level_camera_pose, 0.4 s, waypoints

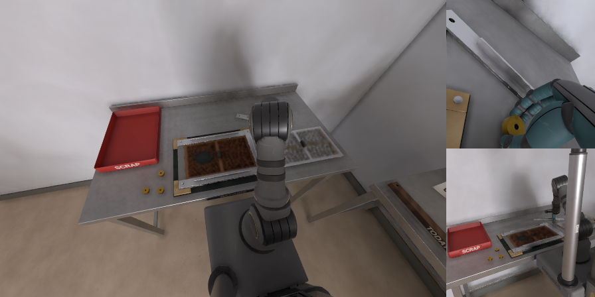R 228 620 582, 0 100 0, 39 0 92, 22, tips 13 21 104, 20 55 105, 5 55 105. Base. Head -12 54. Camera 630, 0 81 58, 100 0 0
R557655396500600500539500592022t500500500i500500500m500500500 B500500500 E500500

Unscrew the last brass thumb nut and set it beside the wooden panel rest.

R557650396500600500540500592028t500497500i500504500m500504500 E499500
